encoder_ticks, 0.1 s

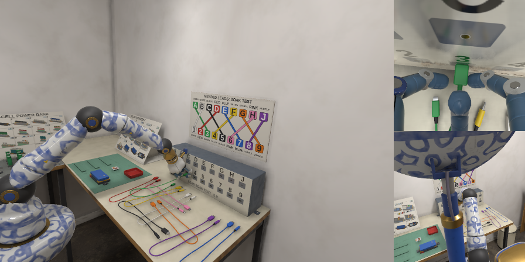R joints 21 40 8 83 18 26 84, 719 -132 54, 58 6 -82, -32 -90 -29, 27, tips 0 -24 137, 17 10 142, 18 -10 96. Torso joints 425. Base. Camera 25 -870 561, 70 67 -24, 70 -71 6
2292,2501,2143,2991,2249,2339,3002,27,0,-24,137,17,10,142,18,-10,96,425,0,0,2048

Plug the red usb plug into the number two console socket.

2305,2471,2152,3033,2255,2328,2992,5,0,-14,133,11,6,131,-6,4,129,425,0,0,2048
